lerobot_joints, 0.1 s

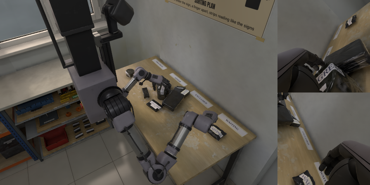R joints 5 38 121 51 -66 -20, 518 -330 156, 31 2 -95, 75 61 25, 29, tips 15 25 125, 22 69 125, 5 69 125, -11 40 66, -27 37 60. L joints 4 -7 119 25 -78 -47, 508 145 87, 34 -10 -94, -64 70 -30, 96, tips 15 12 123, 26 -106 124, 5 -106 125, -16 -106 122, -40 -102 103. Torso joints 390. Base. Camera -110 -826 1075, 30 69 -66, 88 -47 -9
{"right_j1.pos": 4.8, "right_j2.pos": 38.0, "right_j3.pos": 121.2, "right_j4.pos": 50.8, "right_j5.pos": -66.3, "right_j6.pos": -20.0, "right_grip.pos": 31, "right_thumb_x.pos": 14.6, "right_thumb_y.pos": 24.7, "right_thumb_z.pos": 124.5, "right_index_x.pos": 22.5, "right_index_y.pos": 69.0, "right_index_z.pos": 125.2, "right_middle_x.pos": 5.0, "right_middle_y.pos": 69.3, "right_middle_z.pos": 125.4, "right_ring_x.pos": -11.3, "right_ring_y.pos": 40.3, "right_ring_z.pos": 65.8, "right_little_x.pos": -27.0, "right_little_y.pos": 37.5, "right_little_z.pos": 59.7, "left_j1.pos": 4.4, "left_j2.pos": -7.4, "left_j3.pos": 119.4, "left_j4.pos": 25.2, "left_j5.pos": -78.3, "left_j6.pos": -46.6, "left_grip.pos": 100, "left_thumb_x.pos": 15.1, "left_thumb_y.pos": 12.1, "left_thumb_z.pos": 123.0, "left_index_x.pos": 26.0, "left_index_y.pos": -105.9, "left_index_z.pos": 124.0, "left_middle_x.pos": 5.0, "left_middle_y.pos": -106.1, "left_middle_z.pos": 125.1, "left_ring_x.pos": -16.1, "left_ring_y.pos": -106.5, "left_ring_z.pos": 121.8, "left_little_x.pos": -39.7, "left_little_y.pos": -102.0, "left_little_z.pos": 103.2, "t1.pos": 390.2, "forward.pos": 0.0, "left.pos": 0.0, "turn_left.pos": 0.0}

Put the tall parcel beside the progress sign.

{"right_j1.pos": 4.8, "right_j2.pos": 38.1, "right_j3.pos": 121.2, "right_j4.pos": 50.9, "right_j5.pos": -66.2, "right_j6.pos": -20.0, "right_grip.pos": 31, "right_thumb_x.pos": 14.7, "right_thumb_y.pos": 24.7, "right_thumb_z.pos": 124.5, "right_index_x.pos": 22.0, "right_index_y.pos": 68.4, "right_index_z.pos": 125.9, "right_middle_x.pos": 5.0, "right_middle_y.pos": 69.4, "right_middle_z.pos": 125.3, "right_ring_x.pos": -11.6, "right_ring_y.pos": 40.5, "right_ring_z.pos": 66.4, "right_little_x.pos": -27.2, "right_little_y.pos": 38.0, "right_little_z.pos": 59.7, "left_j1.pos": 4.2, "left_j2.pos": -7.4, "left_j3.pos": 118.4, "left_j4.pos": 25.3, "left_j5.pos": -77.2, "left_j6.pos": -47.2, "left_grip.pos": 100, "left_thumb_x.pos": 15.3, "left_thumb_y.pos": 11.4, "left_thumb_z.pos": 123.1, "left_index_x.pos": 25.7, "left_index_y.pos": -106.0, "left_index_z.pos": 123.9, "left_middle_x.pos": 5.0, "left_middle_y.pos": -106.2, "left_middle_z.pos": 125.1, "left_ring_x.pos": -15.9, "left_ring_y.pos": -106.5, "left_ring_z.pos": 121.8, "left_little_x.pos": -39.3, "left_little_y.pos": -101.7, "left_little_z.pos": 103.7, "t1.pos": 390.2, "forward.pos": 0.0, "left.pos": 0.0, "turn_left.pos": 0.0}
